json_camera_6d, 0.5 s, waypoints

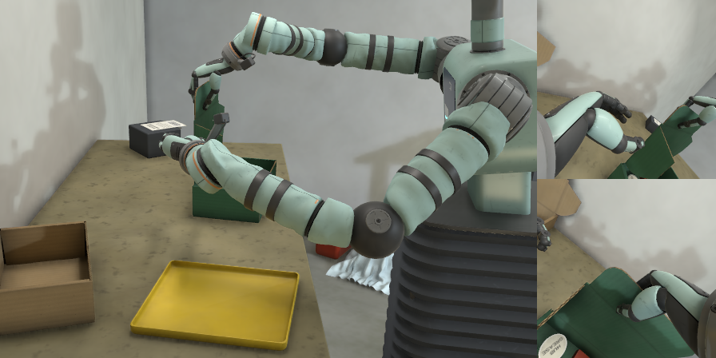R -146 -164 1331, -17 91 36, -97 -23 10, 0, tips 12 35 104, 17 44 105, 2 45 104. L -160 -78 1193, 16 -20 97, 98 9 -15, 36, tips 13 -14 105, 17 -64 105, 3 -63 105. Base. Camera 537, 4 -94 -34
{"right": {"position": [-0.146, -0.164, 1.331], "rotation": [-0.176, 0.335, -0.926, -0.969, -0.226, 0.103], "gripper": 0.000, "thumb": [0.012, 0.035, 0.104], "index": [0.017, 0.044, 0.105], "middle": [0.002, 0.045, 0.104]}, "left": {"position": [-0.160, -0.078, 1.193], "rotation": [0.061, -0.975, -0.211, 0.985, 0.093, -0.146], "gripper": 0.036, "thumb": [0.013, -0.014, 0.105], "index": [0.017, -0.064, 0.105], "middle": [0.003, -0.063, 0.105]}, "base": [0.000, 0.000, 0.000]}

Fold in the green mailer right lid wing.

{"right": {"position": [-0.147, -0.158, 1.335], "rotation": [-0.176, 0.335, -0.926, -0.969, -0.226, 0.102], "gripper": 0.000, "thumb": [0.012, 0.033, 0.104], "index": [0.017, 0.045, 0.105], "middle": [0.003, 0.046, 0.104]}, "left": {"position": [-0.160, -0.077, 1.193], "rotation": [0.061, -0.976, -0.211, 0.985, 0.093, -0.146], "gripper": 0.036, "thumb": [0.013, -0.014, 0.105], "index": [0.018, -0.064, 0.105], "middle": [0.003, -0.064, 0.105]}, "base": [0.000, 0.000, 0.000]}
